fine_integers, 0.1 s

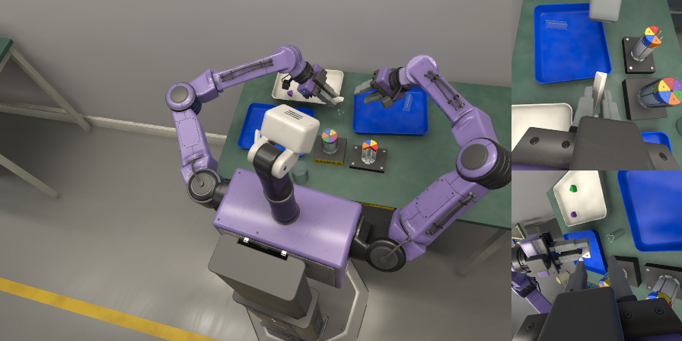R 522 -64 178, 0 71 -71, 0 -71 -71, 34. L 517 33 124, -1 -67 -74, -100 5 -4, 15. Base. Camera -252 -227 1257, 35 31 -88, 37 -91 -17
52150,-6408,17844,-23567,-69,19,3395,51683,3306,12353,17345,-18567,7124,1486,0,0,0

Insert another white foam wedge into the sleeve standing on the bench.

52065,-2231,16226,-23545,-76,6,3395,52005,2226,12599,17589,-17636,7302,1155,0,0,-3
